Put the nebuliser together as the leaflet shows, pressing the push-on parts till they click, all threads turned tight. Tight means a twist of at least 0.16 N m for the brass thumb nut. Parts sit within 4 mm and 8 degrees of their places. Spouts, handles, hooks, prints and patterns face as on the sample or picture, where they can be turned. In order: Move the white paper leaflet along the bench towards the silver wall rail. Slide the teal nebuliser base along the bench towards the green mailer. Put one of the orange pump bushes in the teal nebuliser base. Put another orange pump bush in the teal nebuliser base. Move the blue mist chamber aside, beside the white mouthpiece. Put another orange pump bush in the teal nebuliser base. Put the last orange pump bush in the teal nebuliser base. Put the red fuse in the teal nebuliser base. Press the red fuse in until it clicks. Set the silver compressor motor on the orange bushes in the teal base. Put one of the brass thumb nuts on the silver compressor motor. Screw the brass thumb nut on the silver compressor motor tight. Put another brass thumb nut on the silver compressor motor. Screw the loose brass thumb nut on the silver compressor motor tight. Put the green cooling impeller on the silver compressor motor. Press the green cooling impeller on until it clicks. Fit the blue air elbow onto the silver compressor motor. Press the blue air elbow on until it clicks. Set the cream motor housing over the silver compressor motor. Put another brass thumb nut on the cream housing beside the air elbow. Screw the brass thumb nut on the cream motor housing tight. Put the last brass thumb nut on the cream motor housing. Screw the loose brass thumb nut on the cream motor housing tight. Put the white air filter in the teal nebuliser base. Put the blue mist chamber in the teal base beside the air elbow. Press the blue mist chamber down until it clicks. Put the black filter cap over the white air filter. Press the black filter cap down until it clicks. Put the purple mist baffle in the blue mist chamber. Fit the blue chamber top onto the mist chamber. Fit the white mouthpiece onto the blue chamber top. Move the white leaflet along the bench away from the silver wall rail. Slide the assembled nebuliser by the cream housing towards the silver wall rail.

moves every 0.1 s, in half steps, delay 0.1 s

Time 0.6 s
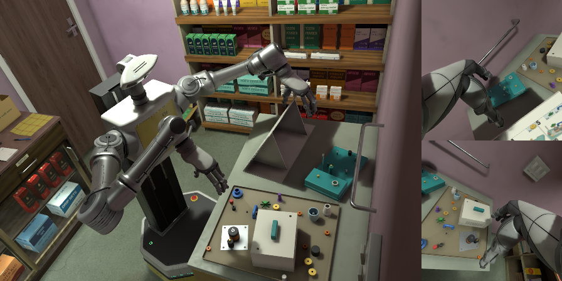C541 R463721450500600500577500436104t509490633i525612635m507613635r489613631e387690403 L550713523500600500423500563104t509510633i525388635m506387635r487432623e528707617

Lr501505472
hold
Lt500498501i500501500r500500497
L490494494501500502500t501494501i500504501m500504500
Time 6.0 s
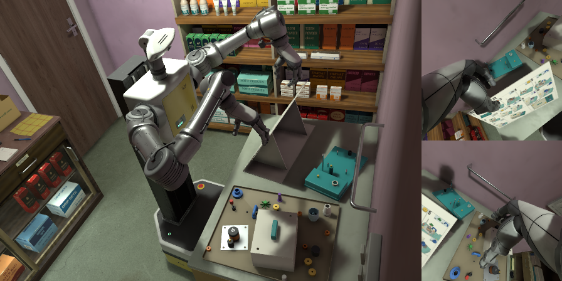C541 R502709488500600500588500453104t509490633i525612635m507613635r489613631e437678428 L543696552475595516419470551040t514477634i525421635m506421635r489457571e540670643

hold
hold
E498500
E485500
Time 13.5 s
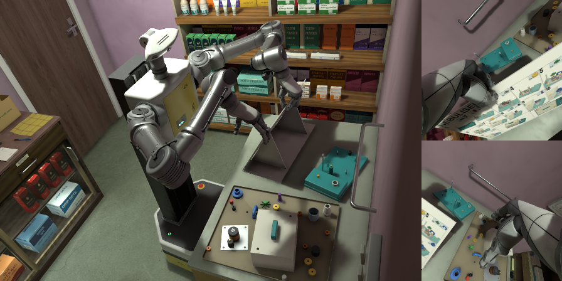C541 R503709489500600500588500453104t509490633i525612635m507613635r489613631e438678428 L542731553475596516419471551000t517458633i525445635m506444634r489453560e542689647

L460464524t501471486
L478458513t501470486i496517492
L495444504t501470486
L507428505t501470486
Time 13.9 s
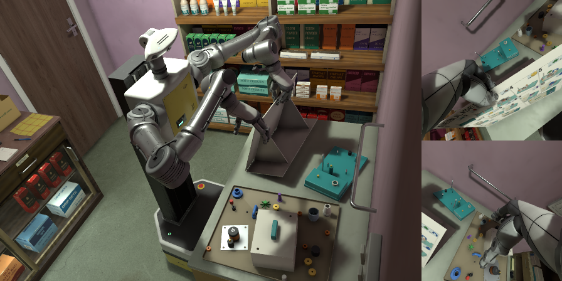C541 R503709489500600500588500453104t509490633i525612635m507613635r489613631e438678428 L535725558476596516419471551000t517458633i525445635m506445633r489453560e540684651

L520416517501498502500t501470486e487456511
L534410532500496500500t501470486e480456523
L547412546500494500500t501470486
L560420555500492500500t501470486
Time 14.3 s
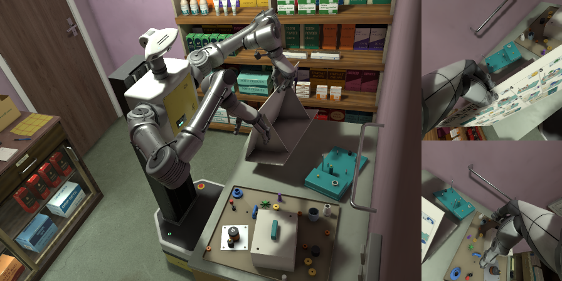C541 R503709489500600500588500453104t509490633i525612635m507613635r489613631e438678428 L538712560475596516419471550000t517458633i525446635m506445633r489453560e538675653

L568430560500490500500t501470486
L572438565500490500500t501470486
L573446567502492499500t501470486
L574452568502490499500t501470486
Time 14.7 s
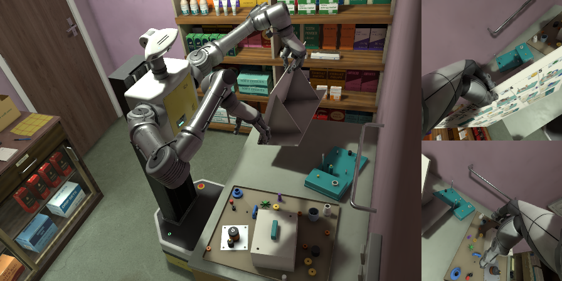C541 R503709489500600500588500453104t509490633i525612635m507613635r489613631e438678428 L551697571474596513416471545000t517458633i525445635m506445633r489453560e533671661

L572462565502490499500t500470486
L567472559502492499500t500470485m499512493
L552486548501494497500t500470485
L537500535501494497500t500470486
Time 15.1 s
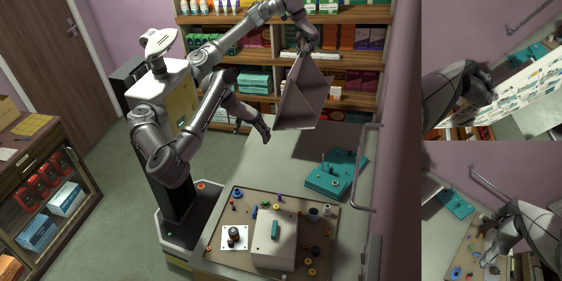C541 R503709489500600500588500453104t509490633i525612635m507613635r489613631e438678428 L568687586472595512413470539000t517459633i525445635m506445633r489453560e530670665

L520504519t500470486
L506502508t500470486
Lt500470486
Lt500470486
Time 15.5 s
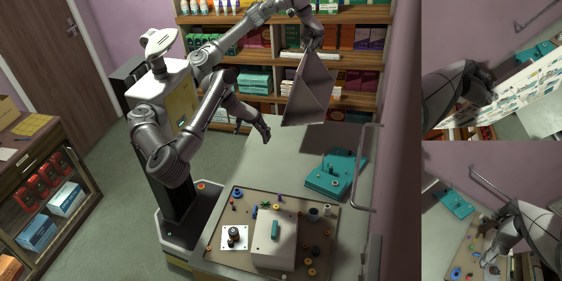C541 R503709489500600500588500453104t509490633i525612635m507613635r489613631e438678428 L574688591473596511412471537000t517458633i525445635m506445633r489453560e529671667

L496496497t500470486
Lt500470486
Lt500470486m500512494
L495496498t499470486
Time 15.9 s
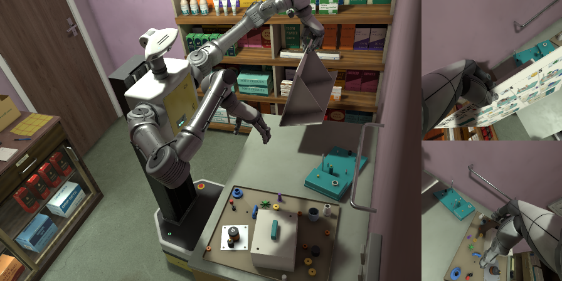C541 R503709489500600500588500453104t509490633i525612635m507613635r489613631e438678428 L574688591473596511412471537000t517459633i525445635m506445633r489453560e529671667

Lt499470486
Lt499470486
Lt499470485i496516492
Lt500470485
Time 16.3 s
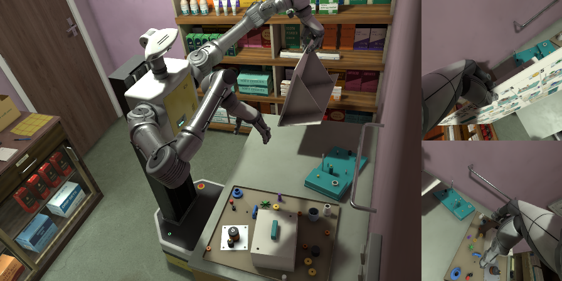C541 R503709489500600500588500453104t509490633i525612635m507613635r489613631e438678428 L574688591473596511412471537000t517459634i525446635m509445634r489453560e529671667

Lt500470485
Rr500499500 Lt500469485i501518491
Rr499479500 Lt500468485
Ri501500500r499445485 Lt499468485
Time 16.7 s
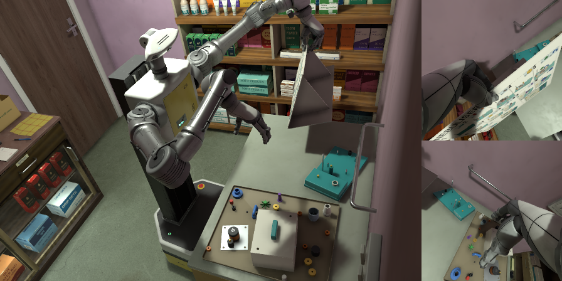C541 R503709489500600500588500453104t509490633i525612635m507613635r489613631e438678428 L574688591473596511412471537000t517460634i520447635m508447633r489453560e529671667

Rr500437458 Lt499468485i498515493m497510494
Rr501455444 Lt499469485i498513494m497512493
Rr502484457 Lt498469485i497511495m497513492
Lt499468485i495507497m500514491
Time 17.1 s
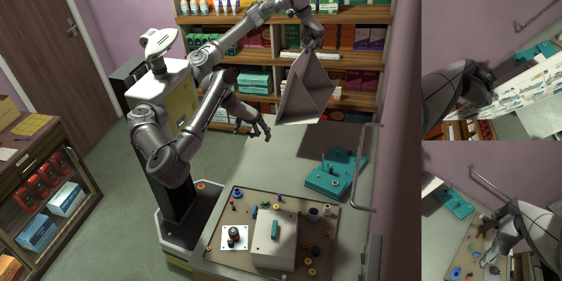C541 R503709489500600500588500453104t509490633i526612635m507613635r488546592e438678428 L574688591473596511412471537000t517460634i528448634m505445634r489453560e529671667

Rr501500494 Lt498468485i496509496
Rr500500498 Lt498469485i495512494m499512492
R496502502503500501500 Lt498470486i496514493m499512493
R493508508508500503500 Lt498470486i496515493m499511494
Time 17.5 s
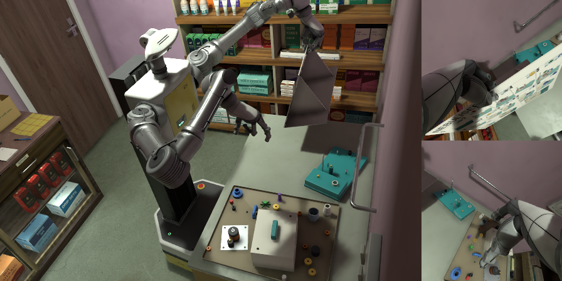C541 R503709489500600500588500453104t509490633i526612635m507613635r490543572e438678428 L574688591473596511412471537000t517459633i525445635m507446632r489453560e529671667

R486516516516502505500e496510495 Lt498470486
R479522526524504508500e490508494 Lt498470486i495512495m500512493
R473528536533506513500e487512491 Lt498468485i495509496m503514491
R467534545542508517500e484518490 Lt497469485i495511495
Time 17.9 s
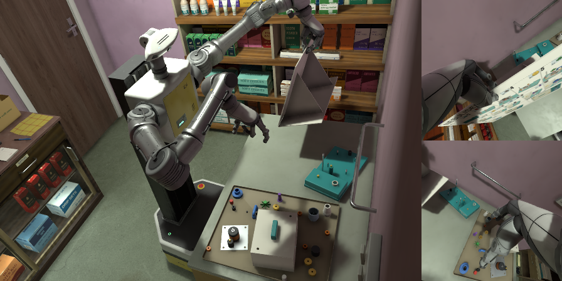C541 R501712493496599510588508452104t509490633i526612635m507613635r489543572e437679427 L574688591473596511412471537000t517460634i527447635m503446633r489453560e529671667

R461532553551514522500e480522487 Lt497470485i495513494m499512492
R455528562560520526500e478526486 Lt497470486i496514493m498512493
R452518570568528534500e477532485 Lt497470486i496515493m498511494
R453504577576534541500e471532483 Lt497470486
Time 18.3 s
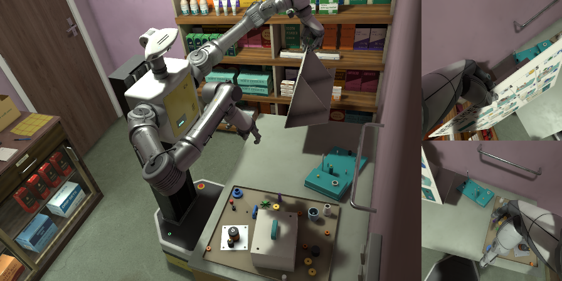C541 R494718505485589543580537452104t509490633i526612635m507613635r489543572e433683425 L574688591473596511412471537000t517459633i525445635m507447632r489453560e529671667

R460486578584542548500e471534485 Lt497470486m497511494
R474464578591550553500e468538485 Lt497470485i495512494
R496442573597558561500e474542488 Lt497470485i495510495m497512492
R525420564602562568500e482548491 Lt497470485m498514491
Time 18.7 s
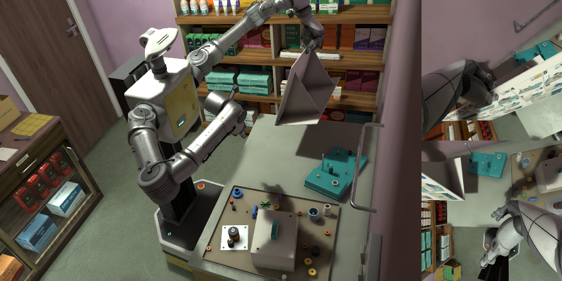C541 R486716521480553582554576463104t509490633i526612635m507613635r489543572e427688422 L574688591473596511412471537000t517459634i527447635m508445633r489453560e529671667

R557402548607566572500e492554493 Lt496470486i496513494
R586396525608568574500e504560498 Lt496471486i496515493
R611406499606568575500e513562505 Lt496471486m500512493
R626428471601568578500e517570507 Lt496471486i494513494
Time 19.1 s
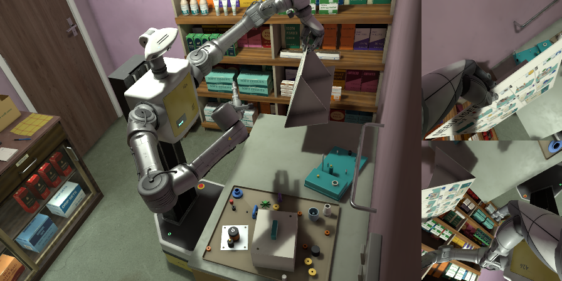C541 R495696534514484598504599516104t509490633i526612635m507613635r489543572e426697421 L574688591473596511412471537000t517459633i527445635m506446632r489453560e529671667

R637460448595568580500e524574513 Lt496469486i493509496
R639500429591568585500e522572514 Lt496469486m500514491
R635544416587568591500 L497494499t496470486i496512495m500515491
R619588410581566596500 Lt495471486i496515493m500514491
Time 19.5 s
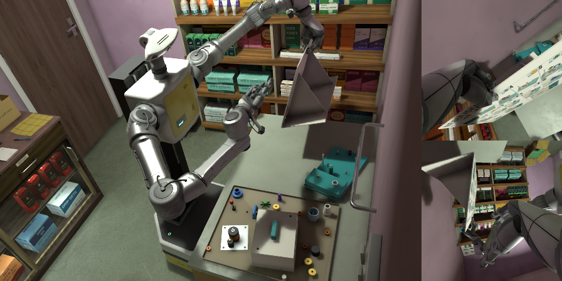C541 R524683525572454553480559578104t509490633i526612635m507613635r489543572e430709423 L574688591473596511412471537000t517459633i525446635m505445633r489453560e529671667

R602620408576564601500e521562521 Lt495471486i496517492m499511493
R577638407569562604500e520548519 Lt495471486m499510494
R547640414561558601500e519528515 Lt495471486i497517492m499511494
R522624422553554594500e519508511 Lt495471486i498518491m500512492
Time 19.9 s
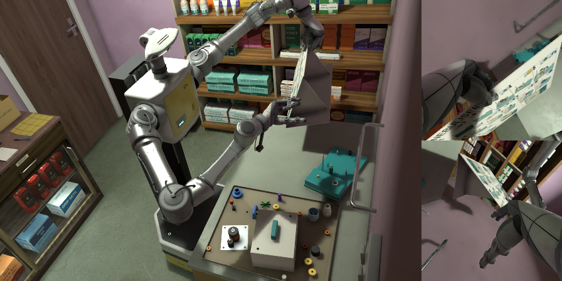C541 R549704505600503498502500600104t509490633i526612635m507613635r489543572e434720427 L574688591473596512412471537000t517459633i523445635m506447632r489453560e529671667

R500596433547548586500e516492505 Lt494471486i499519491m501513491
R484572445541542578500e514482502 Lt494471486m499511493
R473550455537536571500e513472500 Lt494470486i495514494m498510494
R466534468534532564500e513470500 Lt494469486i496510496m498513493
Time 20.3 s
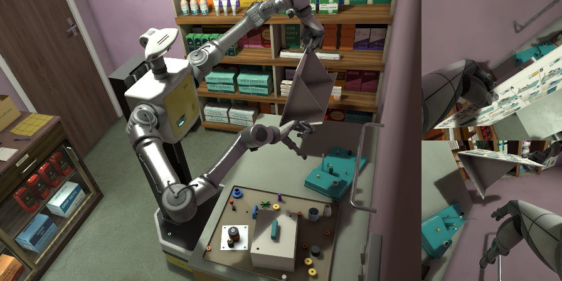C541 R552732488568571479548479585104t509490633i526612635m507613635r489543572e437719428 L574688591473596511412471537000t517460633i527448634m507446633r489453560e529671667

R460520477530526557500e511470499 Lt494468486m502517490
R458512487525522550500e512476501 Lt494470486i496514493m501515490
R458504492521518543500 Lt493470486m498510493
R461500497517514539500 Lt494469486i495513494m499511493
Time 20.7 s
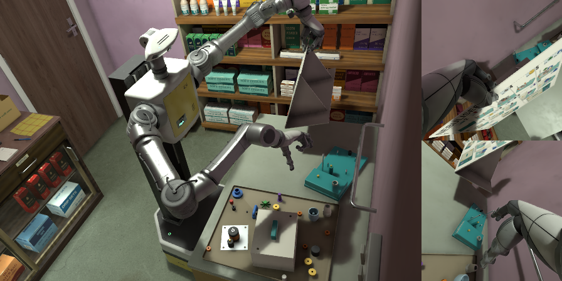C541 R543739483530595488570487570104t509490633i526612635m507613635r489543572e438714427 L574688591473596511412471537000t517460633i527446635m507447633r489453560e529671667

R464496500514510533500 Lt493469486m498511494
R470494502512508525500 Lt493470486m497511494
R477496503510506520500 Lt493470486m501516490
R483496502506504513500 Lt493469485m503517488
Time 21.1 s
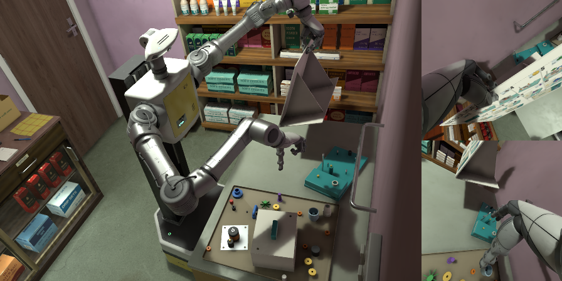C541 R535739483506600497578497563104t509490633i526612635m507613635r489543572e439710427 L574688591473596511412471537000t517460634i528447635m502446633r489453560e529671667

Lt493469485m502516489
Lt493469485m500513492
Lt493469485m499512493
Lt493469485
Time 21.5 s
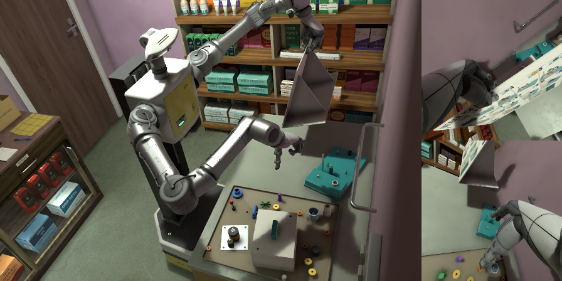C541 R533739484500600500579500561104t509490633i526612635m507613635r489543572e439709427 L574688591473596512412471537000t517460634i528447635m506447632r489453560e529671667

Lt493469486i494513494m498511493
Lt493469486m497510494
R496498500 Lt493469486
R494496501 Lt493470486m497511494
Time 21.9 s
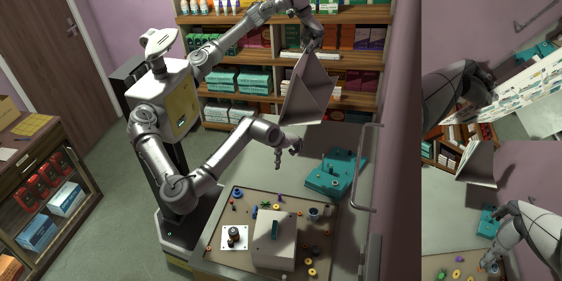C541 R533739484500600500579500561104t509490633i526612635m507613635r489543572e439709427 L574688591473596512412471537000t517460633i528447635m508446633r489453560e529671667

Lt493469486m501516490
Lt493469486m502518488
Lt493469485
R497498499 Lt493469485i493513493m500514491
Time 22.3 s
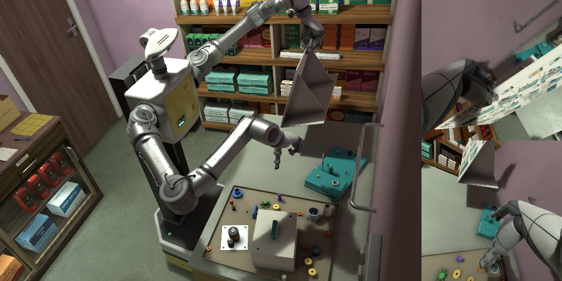C541 R533739484500600500579500561104t509490633i526612635m507613635r489543572e439709427 L574688591473596512412471537000t517460634i528447635m505447632r489453560e529671667

R500498500t501504501i500498501m500498500 Lt493469485m499511493
R512502505500502500500t501507501i500494501m500495500 Lt492469485i495514493
R528506511500504500500t502510500i500491500m500492500 Lt492470486i501517492
R547512519500506500500t502510500i500492499m500490500 Lt492470486i502518491m499511493
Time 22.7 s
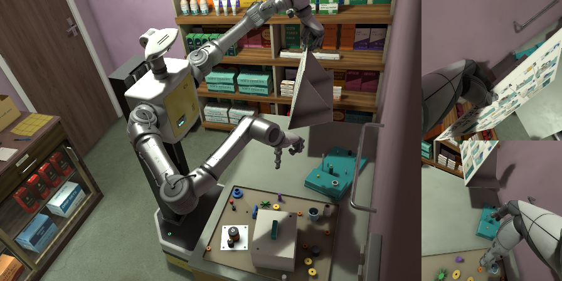C541 R534739484500600500579500561100t509494634i526609636m506611635r489543572e440709427 L574688591473596511412471537000t517459633i518445635m506448632r489453560e529671667

R562518525500508500500t502510500i500495498m500489500 Lt491471486i502520491
R576524532500510500500t502510500i500495499m500489500 Lt491471486i499519491m499509495
R584528535499512498500t502511500i500493500m500489500 Lt492470486i497516493m498509496
R588534535499514498500t502511500i500490500m500489500 Lt492469485i497512494m497510494
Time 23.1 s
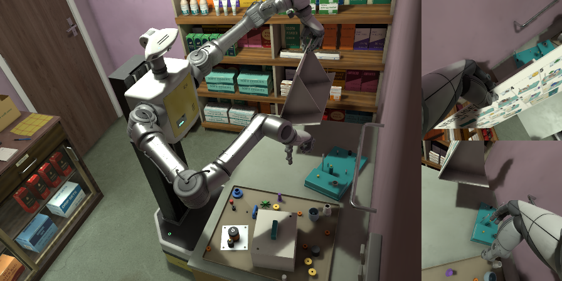C541 R547743489499600500582501557076t511506634i526599635m506597635r489543572e451711434 L574688591473596512412471537000t517460633i525448635m508446633r489453560e529671667

R589538536499514498500t502510500i500489500m500489500 Lt492469485m497513492
R587544535499512498500t502510500i500489500m500489500 Lt492470486i500515493m499515490
R581550534498512496500t501509500i500489500m500489500 Lt492470486i497515493m500515491
R575558530500512496500t501508500i500489500m500490500 Lt492470486m500513492
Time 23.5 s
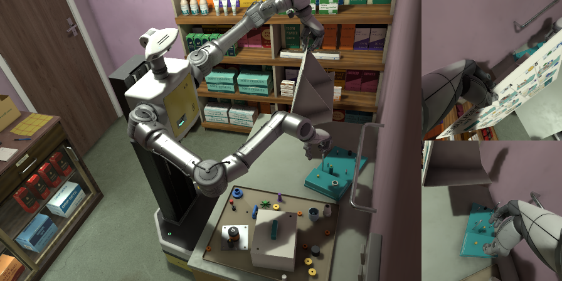C541 R565751496498600500587502549050t513519634i526586635m506584635r489543572e465714447 L574688591473596511412471537000t517459633i525445635m505447632r489453560e529671667

R566566525500510496500t500502500i500490500m500495500 Lt492470486m500512493
R550568520498508496500t500502500i500495500m500496500 Lt492468485i493510495m499511493
R531566514t500502500i500497500 Lt492468485m499513492
R514554506t500504499m500497499r500500499 Lt492468485i494509496
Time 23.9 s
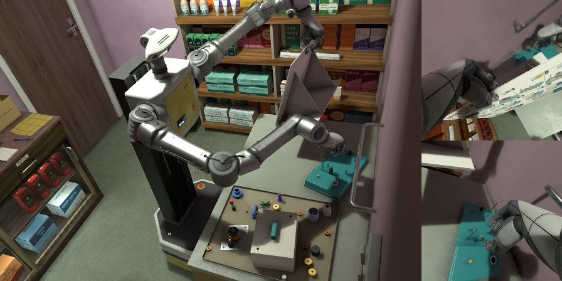C541 R579764502499600500590501543033t514525634i526574635m506575635r489543572e474720460 L574688591473596512412471537000t517460633i528448634m506446633r489453560e529671667

R504540500t501516496i499492498m500492497r500500497 Lt492469486i495511495m498511494
R500520500t500501500i500499500m501500500r500501500 Lt492470486i495513494m498511494
Rt500505500i500497500m500498500r500500499 Lt492470486i496516493m498510495
Rt499493502i501504501m500505502r500500502 Lt492470486i497517492m497508496
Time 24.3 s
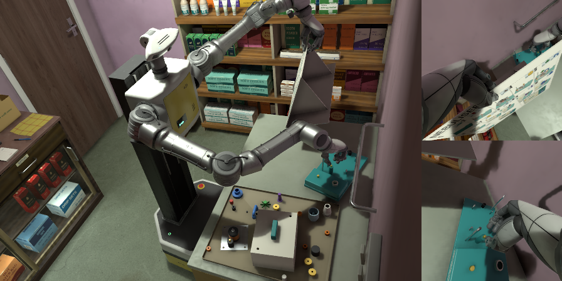C541 R582773503500600500591501542018t516535632i525569634m507569634r489543570e475724464 L574688591473596511412471537000t517459633i524445635m509447632r489453560e529671667

R496498500 Lt492470486
R496500500t499495501r500500501 Lt492470486i495514493m497509495
R494514501502502499500i500501500 Lt492470486i496512494m498514491
R494530501t500502500i500499500m500498500 Lt492470486i496511495m498516490
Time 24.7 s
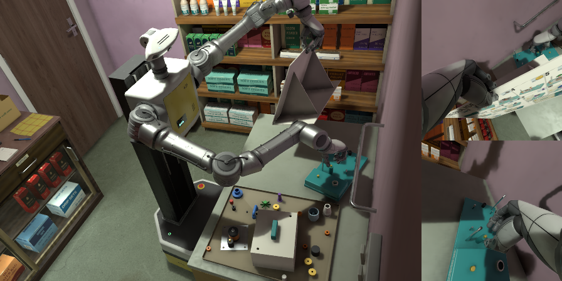C541 R582773503500600500591500542028t515529634i526573635m507573635r489543572e475724464 L574688591473596511412471537000t517460633i526448635m507444634r489453560e529671667

R493534499t501506500i500495500m500495500 Lt492470486
R496528500m500495500 Lt492470486i496513494m498513492
R496516500i500495500m500495500 Lt492470486i496515493m498511494
Rt501504500i500495500m500495500 Lt492470486m498509495
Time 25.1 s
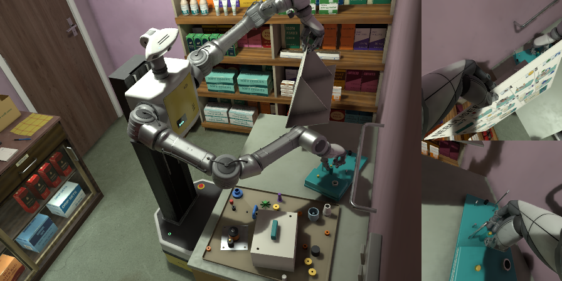C541 R581779503500600500591500541020t516533634i526569635m507569636r489543571e474728464 L574688591473596511412471537000t517460633i525445635m508447632r489453560e529671667

Rt500499500i500495500m500495500 Lt492470486
Ri500495500m500494500 Lt492470486i500516492m498510494
Rt500502500i499500500m500499500 Lt492470486i501517492m498512493
Rt501513496i499496498m500496497r500500498 Lt492470486m498510494
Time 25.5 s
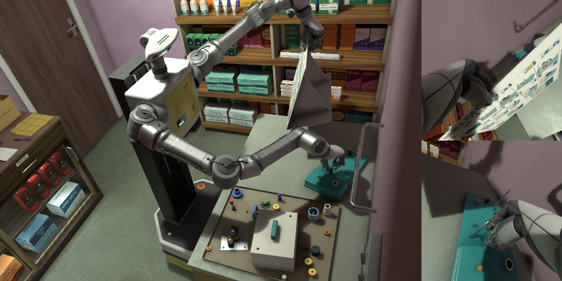C541 R581780503500600500591500541014t516533634i526564635m507563636r489543571e474729464 L574688591473596511412471537000t517459633i520446635m508447633r489453560e529671667

R496498500t503528490i498489495m499489494r500500497 Lt492470486i499516493m497509495
R488496503t505541480i497481492m499483490r500500497 Lt492470486i499514493m497510494
R480496510t505541479i496481491m499484491r500500497 Lt492470486i498513494
R469496515t505539480i496480491m499484491r500500497 Lt492470486i495509496m497511493
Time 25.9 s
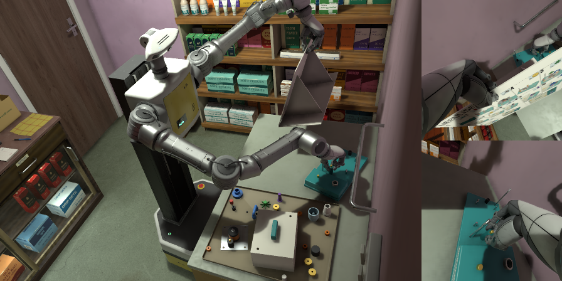C541 R581780503500600500591500541007t517538633i526562635m506560634r489544569e474729464 L574688591473596512412471537000t517460633i527447635m508446633r489453560e529671667

R457496517t504538481i495479491r500500497e482506478 Lt492470486
R448496521t504536481i495474489m502490495r500500497 Lt492470486i496508496m496513492
R444494523t502528485i493471487m502502503r500501497 Lt492470486i497511495
R438500524t501518490i499477491m501500502r500501497 Lt492470486i497514494m497513493
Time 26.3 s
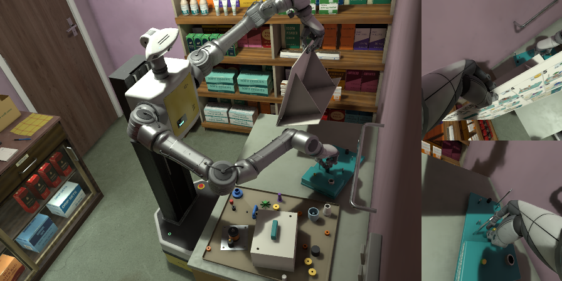C541 R574780506501600500591499541000t520554629i523566636m505547626r489544565e470731459 L574688591473596511412471537000t517459633i525446635m509445633r489453560e529671667

R436502525t500512494i497478492m501500502r500501497 Lt492470486m498514492
R435502525499498503500t499505498i496483494m501499500r500501498 Lt492470486m499515492
R437502526t498500501i496488496m500504503r500501498 Lt492469486i495511495m500517489
R439500526t496483508i500498500m501513507r500499507 Lt492468485i495509496
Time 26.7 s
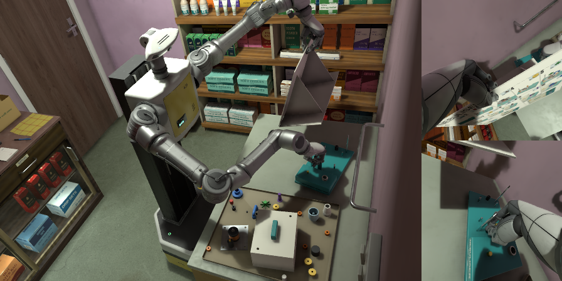C541 R562780511501600500591499541000t520558627i526563636m506548629r489545561e463735454 L574688591473596512412471537000t517460633i528448635m505446633r489453560e529671667

R437500526t497483507i500497499m501512506 Lt492468485m499516489
R435500525i500496499 Lt492469485i496511495m498515490
R435500525r500500505 Lt492469485i496513494m498514491
R435500525i499494499 Lt492469485i495513494m498513492
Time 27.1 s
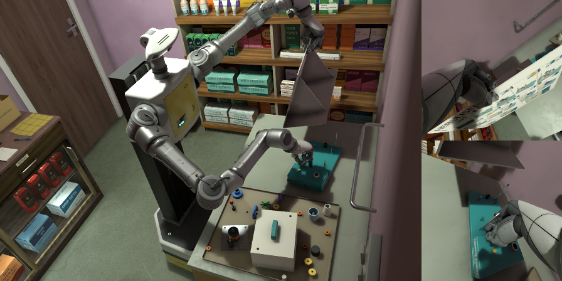C541 R552780515500600500591500541001t518544634i526564636m507558635r489544568e458738450 L574688591473596511412471537000t517460633i526446635m507447632r489453560e529671667

R435500525m500502500 Lt492469485m498512493
R435500525i499494498e481510489 Lt492468485i495511495
R436500525i500494498m500501500 Lt492469486i497513495
R439500526 Lt492469486i497514494m498515491
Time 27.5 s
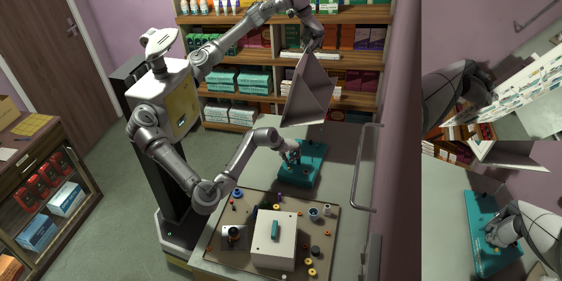C541 R540780520500600500591500541005t517541634i525562636m507560635r489544571e453742448 L574688591473596511412471537000t517460633i524446635m507446633r489453560e529671667

R443500524 Lt492470486i495514494
R450500520m500501501 Lt492469485i495512494
R457500517i499496499 Lt492468485i495510495m498513492
R466498512 Lt492468485i495512494
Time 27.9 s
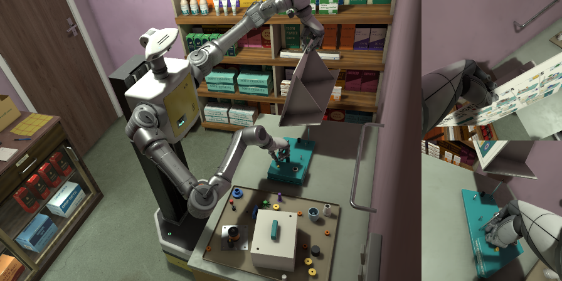C541 R529780525500600500591500541004t517541634i526560635m507561635r489544571e450745447 L574688591473596512412471537000t517460634i527447635m507447633r489453560e529671667

R473498509t500498500i499499499m500501500 Lt492469485i495512495
Rt499494500i500504499m500504499 Lt492469485
Rt499491500i501510500m500508500 Lt492469485
Rt498490500i501515500m500510500 Lt492469486
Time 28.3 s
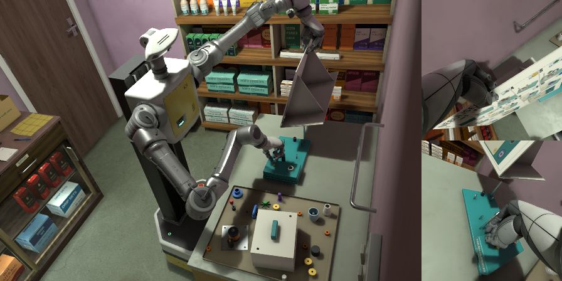C541 R524780527500600500591500541005t517540634i525559635m507562636r489544571e448746446 L574688591473596511412471537000t517460633i527446635m507446633r489453560e529671667

Ri501516500m500508500 Lt492469486
R498498501t499496500i500513500 Lt492469486
Ri500503501m500505501 Lt492469485
Ri500498501m500505501 Lt492469485
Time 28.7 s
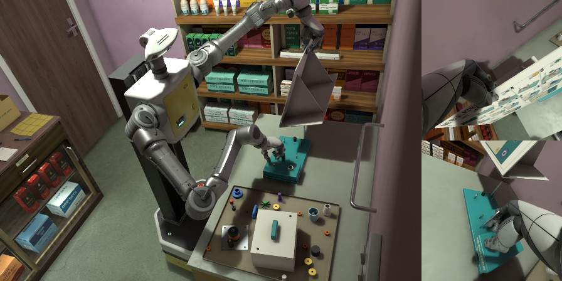C541 R523780527500600500591500542028t515529634i526576634m507570634r489544571e448746446 L574688591473596511412471537000t517460634i527447635m507446633r489453560e529671667

Ri500496501m500505501 Lt492469485
Rm500505501 Lt492469485
Rm500505501 Lt492469486
Rm500505501 Lt492469486
